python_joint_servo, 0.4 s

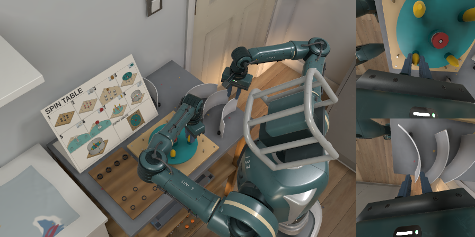R joints 122 78 -112 127 -79 93 -49, 337 -316 152, 0 0 -100, 99 14 0, 24. L joints 95 1 -97 88 95 -83 -25, 396 -81 81, -1 0 -100, 93 -37 -1, 18. Torso joints 345. Base. Camera 12 646 1282, 31 -52 -80, -84 -54 2
right.servo_j([2.137, 1.357, -1.960, 2.225, -1.380, 1.632, -0.859])
right.gripper.move(0.024)
left.servo_j([1.653, 0.019, -1.695, 1.539, 1.667, -1.452, -0.438])
left.gripper.move(0.018)
torso.move(0.345)
base.move(0.000, 0.000, 0.000)

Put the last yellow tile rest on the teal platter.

left.servo_j([1.646, 0.019, -1.702, 1.539, 1.659, -1.444, -0.355])
left.gripper.move(0.000)
